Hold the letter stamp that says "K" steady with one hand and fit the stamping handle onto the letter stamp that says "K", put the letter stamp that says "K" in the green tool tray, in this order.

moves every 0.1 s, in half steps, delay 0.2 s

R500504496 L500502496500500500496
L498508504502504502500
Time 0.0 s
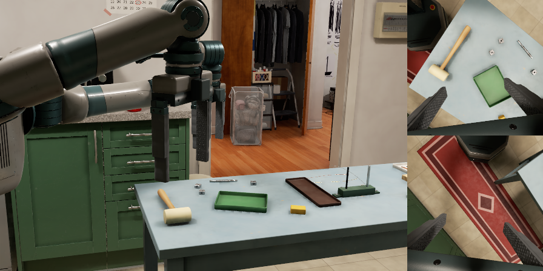C514 R491569454500600500548500588128e415532424 L502593592500600500548500588128e460563651

L495520518502512504488
L487538538504524508500
L482556561508534512489
L476570577510544514500
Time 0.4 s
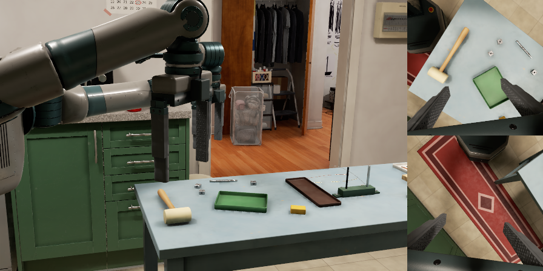C514 R490569453500600500548500588128e415532424 L502595594499600501551500586114e459563651

R502502498 L475578589512550514491
L475578589514550514500
L476574585514548512496
L480562571512540510500
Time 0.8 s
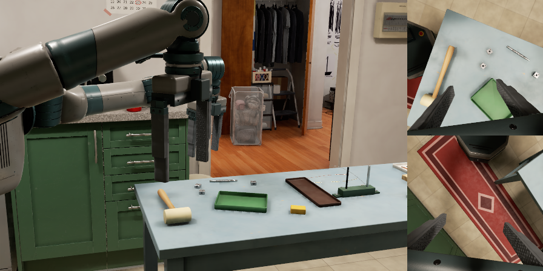C514 R491569454500600500548500588128e415532424 L497606608493599508572500570094e451564659

L486548554510530508500
L491532534508520504500
L496518516
hold
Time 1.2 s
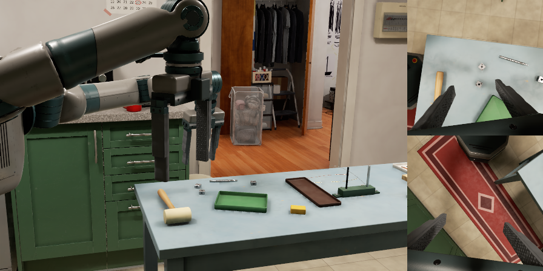C514 R491569454500600500548500588128e415532424 L494616620490598516586500552090e443563664

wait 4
L502502494
L502502492
hold
hold
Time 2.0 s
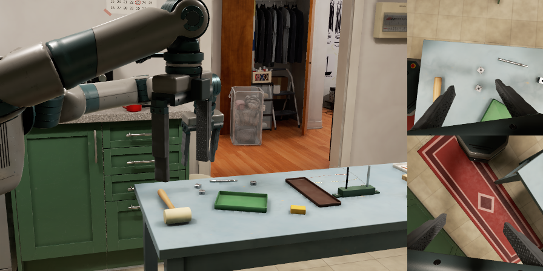C514 R491569454500600500548500588128e415532424 L494618621490598518587500549090e442563665

hold
L500510494504510504495
L502520492510518506484
L504534488520534509500
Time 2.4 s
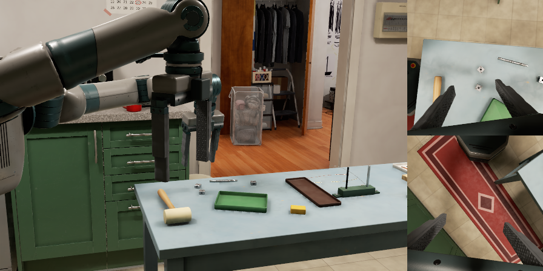C514 R491569454500600500548500588128e415532424 L494618621490598518587500549090e443563665

L506544486526544511488
L507552482532552511500
L509552482536556509489e537524469
L512552484536556505500e533512471
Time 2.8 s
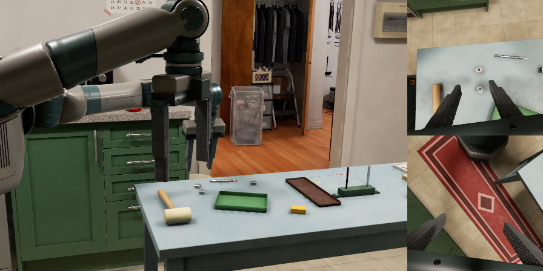C514 R491569454500600500548500588128e415532424 L494623619490595531595500531062e448566661

L512546484534552503495e527502475
L512538486526542501500e518496483
L508530488520532499500
L506520492512518500500
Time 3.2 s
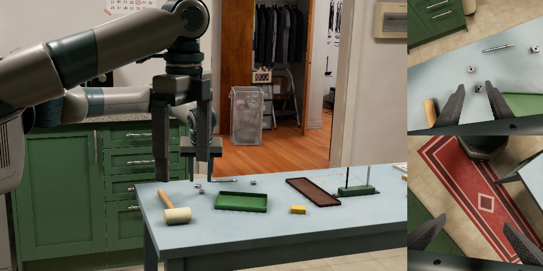C514 R491569454500600500548500588128e415532424 L496632617500586552600501499046e456569654

L502512494506510500500
hold
L502502496
hold
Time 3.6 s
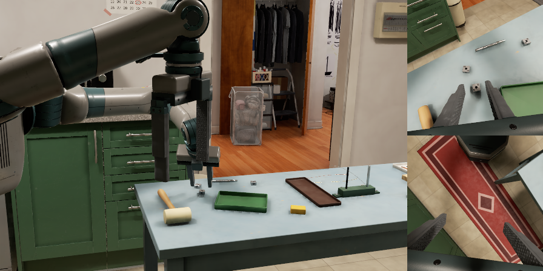C514 R491569454500600500548500588128e415532424 L497635616506582557599501488046e459570651

hold
L502514504500494498500
L504528512500488498500
L504538516500488498500
L504538514
L502528508500496500500
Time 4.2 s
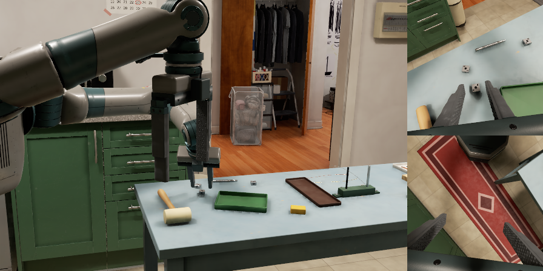C514 R491569454500600500548500588128e415532424 L497636617505582557600500490046e459571651

R500504496 L500516502
L500508498
hold
hold
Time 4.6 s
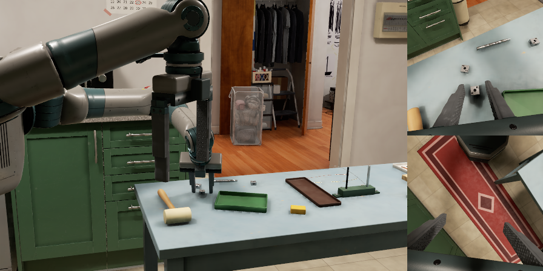C514 R491569454500600500548500588128e415532424 L498641619503582558600500494046e458572651

L500502498500500500460
L500502498500500500460
L500502498500500500469
hold
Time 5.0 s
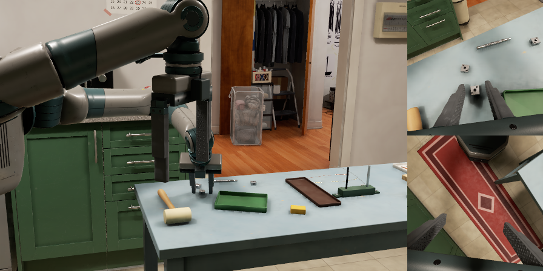C514 R490569454500600500548500588128e415532424 L498642619503582558600500494031e458572651

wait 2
R500506502502504502500 L500482496
R500508508502508504494e511486530 L500464494
R500510512504510506500e511484534 L502448490500502500500
R500510512504510506500e511482534 L504446484e494468508
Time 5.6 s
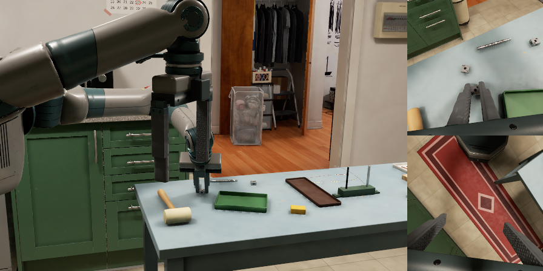C514 R490569454500600500549500587127e415532424 L498640619503582557600500494018e458572652

R500512512504512506500e511484534 L505446478502504500500e500456502
R502512514504514506494e511484536 L507450464502506500500e510450492
R503518522506520508500e515486542 L514462432502514500500e525460471
R501520532510526512493e517490548 L519476399500520502500e545468449
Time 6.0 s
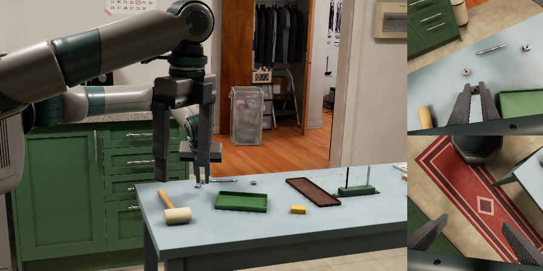C514 R490571457496600502555500584116e416531426 L498631617505582557600500492018e459567651

R501524540512532514500 L524490373500526502500e558462424
R501526542514534516494 L526496365500526500500e560452412
R501528546514534514500 L528500363500528500500e555440406
R501526546514534514493 L526500365500528500500e547444409
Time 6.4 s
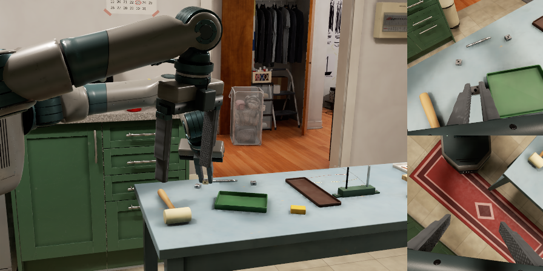C514 R490573463490599509567500574103e418530431 L501627601511581557598500481018e468560641

R503526546516534512500 L526502365498528500500e541460409
R503524546516536512494 L524510371498526500500e536482415
R503526546518536511500 L523530387498522500500e530506425
R505524546518534509495 L517550411500518500500e522520445
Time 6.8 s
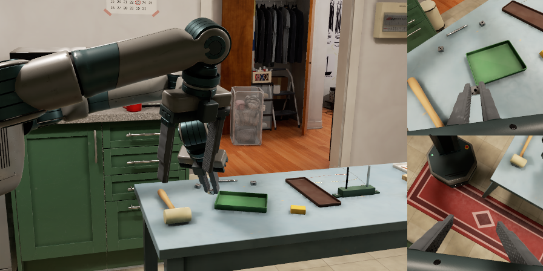C514 R491577471485597520581500559090e420533434 L506627578520581555594500465018e479550621

R505524542516530508500 L511566448e513530472
R505520536514528506497 L505568476
R503516530514524506500 L502560494
R503514524512520504500 L500544498
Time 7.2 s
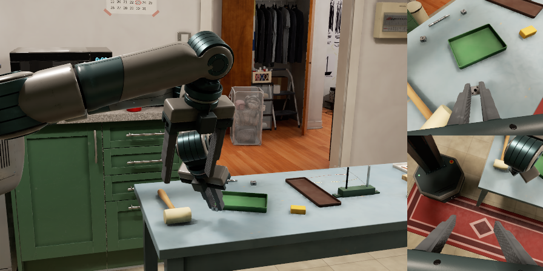C514 R491581479485594532591500542082e421538433 L509634564525581553590500457018e485552606

R503512518510514504500 L500528498
R502510512506510502500 L500514496498500500528
hold
R502504500502502500497
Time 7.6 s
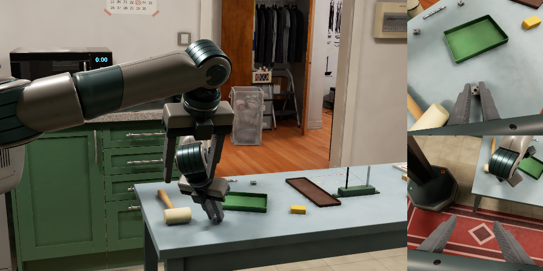C514 R492583483487591539595500531082e421541430 L509641564525581552590500456019e485556604

R502504498502500500497
hold
R500504496
hold
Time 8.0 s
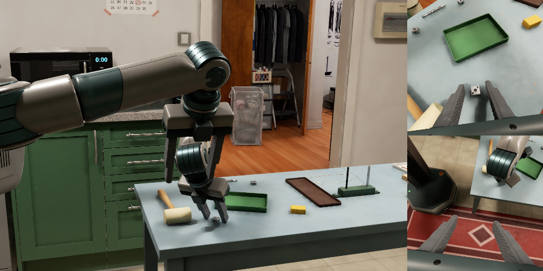C514 R492583484487591540595500530079e421542430 L509642564525582552590500456046e485556605

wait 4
R502504496
R502506494 L502504498
hold
hold
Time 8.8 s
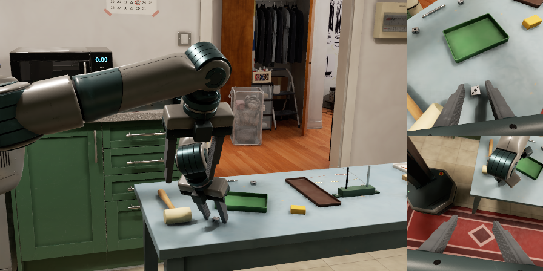C514 R492583484487590541595500530079e421542430 L509642564525582552590500456046e485556605

hold
L500502498
hold
R502506500500500500497 L500498498
R504514516502504500497 L500482494
R507526536506510502495 L498460494502502500500
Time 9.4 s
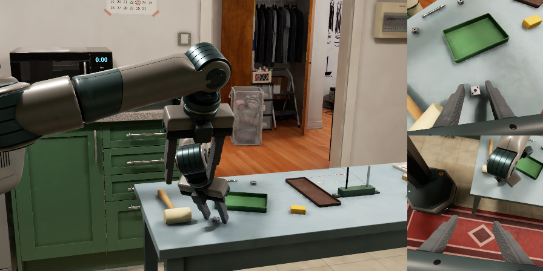C514 R492584483487590541595500530079e421542430 L509642564525582552590500456046e485556605

R512544566510518504500 L496432504502506500500
R517558590514526504494 L495416522502514498500
R521568609518530503500 L498430562504526498500e457464609
R523572619520534501494 L503456600506536496500
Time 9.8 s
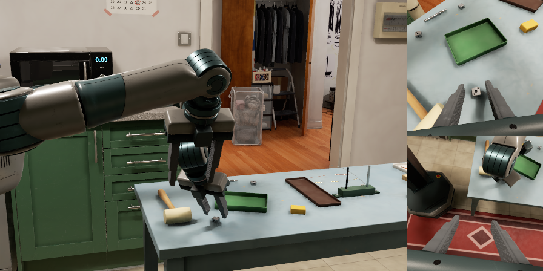C514 R493587489488589543597500525071e422545430 L509636564526582552589500455046e485554606

R525574621522534501500 L504482626508542496500
R525574621522536499493 L504492634508544496500
R527576621522536499500 L504496632508546496500
R525576619522536497494 L506498630508546494490
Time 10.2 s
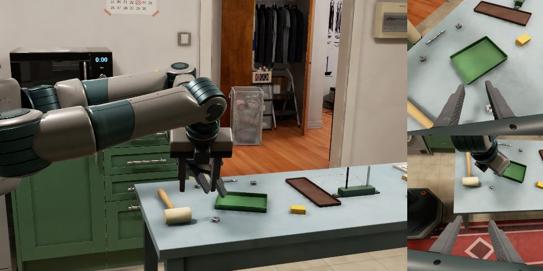C514 R496598508496584554600501507059e424555432 L509626579537580548580499439046e477549624

R525574617520534495500e515546542 L506496628508546494500
R525572615520534495494 L504498626506544492500
R527572615520534495500 L504498626506544492500
R527576613520534493500 L504498628506546492500e270596633
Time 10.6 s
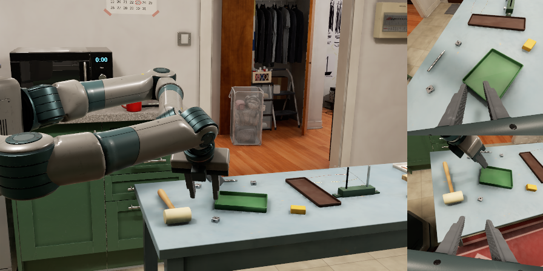C514 R500611529508578563599501486046e425565435 L509625602551577538560500420036e457557653

R527580607520532493500 L504500630506546492500e259586609
R525580595518528491500 L504502630504546492500e260572583
R518574574514522494500 L501518620504542490500e287554554
R514560554510516494497 L503538604502538490500e325540531
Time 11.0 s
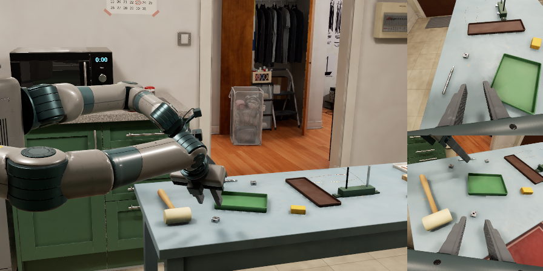C514 R505623549523570568595501468040e427574442 L509625624563574525537500407036e423572675

R511540530506512496497 L502550578502530492500e368524518
R506524514 L502550554502522494500e410514509
L501538530e446510504
R502506498 L500522512
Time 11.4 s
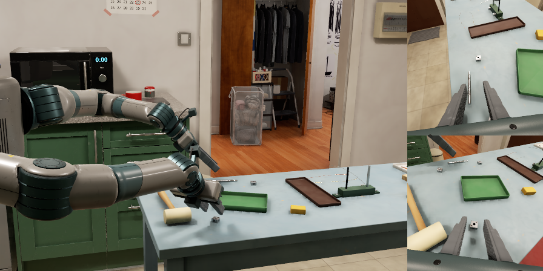C514 R507634560532565569591500458037e428580449 L510630643570570510515500401036e394579682

L502510502500502500500
hold
hold
L500502496
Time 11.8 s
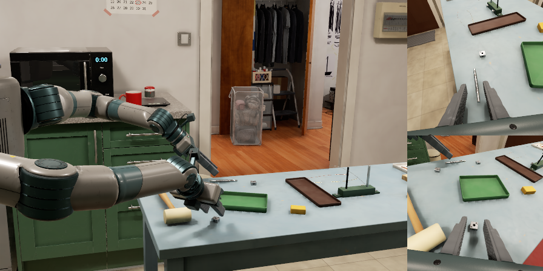C514 R507635561534564569590500456037e428581449 L509634647572569507509500400036e389580682

R500502498
hold
hold
hold
L502500494
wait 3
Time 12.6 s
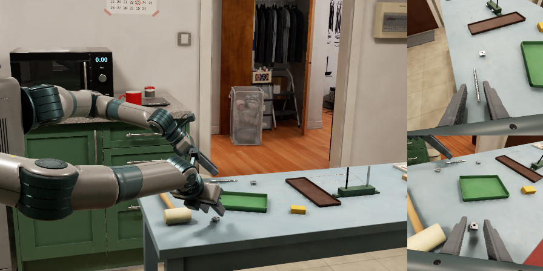C514 R507635561534564569590500456037e428580449 L509634647572569507509500400036e389580682

R506514506 L508518494500498502500
R510526514 L514532494
R511536518 L518542493500496502500e512512498
R510536514 L516540496
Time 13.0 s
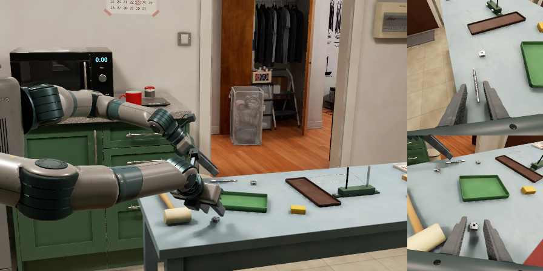C514 R508636562534564569590500456037e428581450 L510635647571570507510500400036e389579682

R506528508 L512528496
hold
L502506496
hold
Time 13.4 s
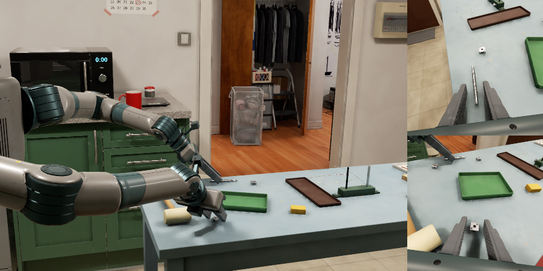C514 R509641565533564569590500456037e428585454 L513641647571570508511500401036e393581682

hold
R502504498500500502463 L500502496500500500464
hold
R500502498
hold
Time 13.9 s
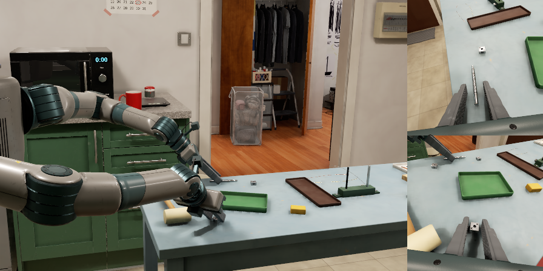C514 R509641565533564569590500456019e428585455 L513642647571570508511500401036e394581682

L502502496
hold
hold
hold
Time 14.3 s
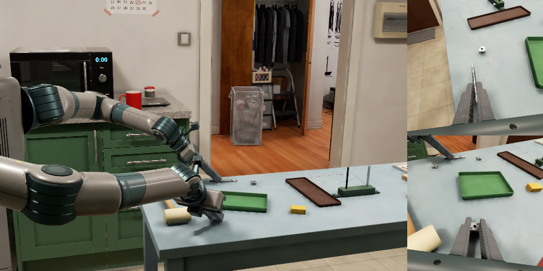C514 R509641565533565569590501456018e428585455 L513642647571570508511500401007e394581682

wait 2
L500482496
L500460494498500502500e486494502
L499430482492498506500e490486504
L501414464480492511500e508480502
L500422434465488519500e528478499
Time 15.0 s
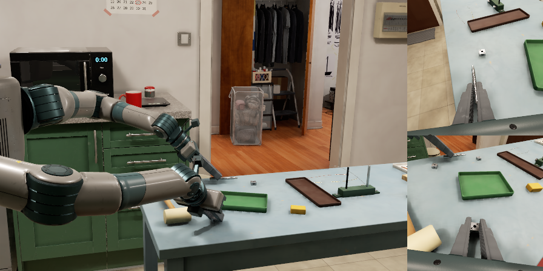C514 R509641565533565569590501456018e428585455 L513638647571570508511499401007e393580682

L499442408451482527500e546488495
L499462394445480536500e562488490
L499470388443478540500e566488488
L497472388445476542500e566486486
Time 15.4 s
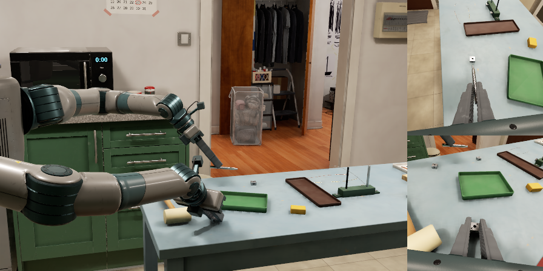C514 R509641565533565569590501456018e428585455 L512625636562578497520480404007e399577682

L495472386447474544500e568488482
L493474386449474547500
L495476388451474549500
L495476388455474551500
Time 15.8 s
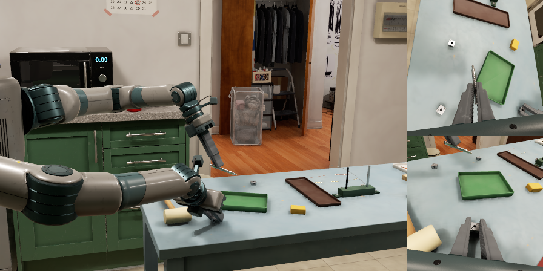C514 R509641565533565569590501456018e428585455 L512620618544587477541458419007e413574679

L495476390457474553500
L493478390462474557500
L493480390466474559500
L493484390470474561500
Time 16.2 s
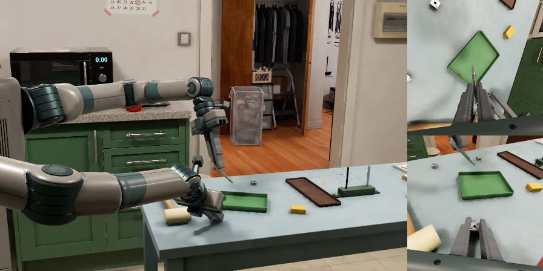C514 R509641565533565569590501456018e428585455 L511616599522588458566455439007e427568674

L493488392472474563500
L493494394474476565500
L493502396478478563500
L493516406482482555500
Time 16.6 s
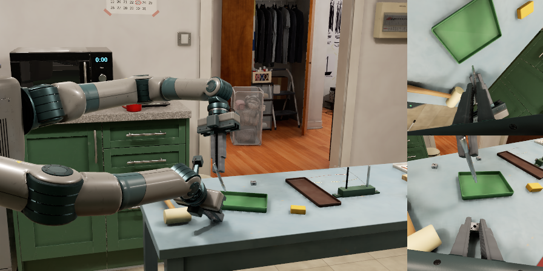C514 R509641565533565569590501456018e428585455 L510613581498583444587474458007e441563666

L492532420487486540500
L492542444493490524500e519502481
L493544468
L496532484
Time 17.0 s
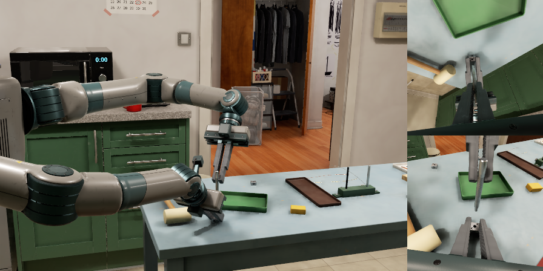C514 R509641565533565569590501456018e428585455 L509616566480573434595498469007e453560657

L498520494
hold
hold
hold
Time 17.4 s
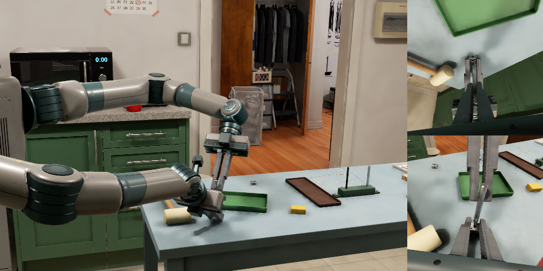C514 R509641565533565569590501456018e428585455 L508621563479572433596500471007e455561655

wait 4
L498502498
hold
hold
hold
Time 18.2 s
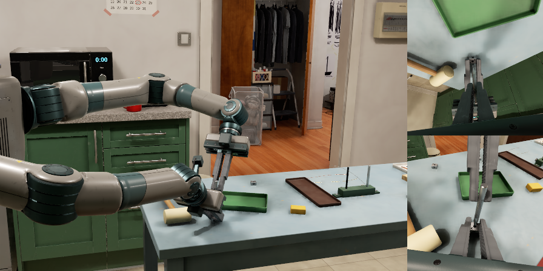C514 R509641565533565569590501456018e428585455 L508621563479572433596500471007e455561655

L504508500
L506514502
L506518500
L504518498
L502516498
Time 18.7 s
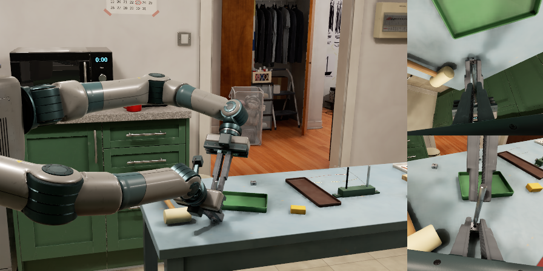C514 R509641565533565569590501456018e428585455 L508622564479572433596500471007e455561655

L500516498
L500514498
L500514496
L500516496
